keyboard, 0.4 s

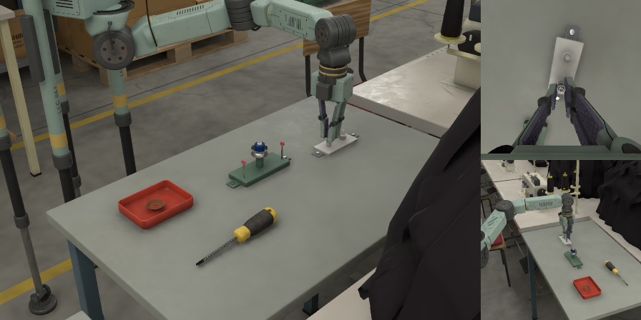R 197 677 1293, 0 100 0, 81 0 -59, 13. Base. Camera 725, -1 50 86, 100 2 0

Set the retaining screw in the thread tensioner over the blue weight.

> a28 r51 s17 q2 x4
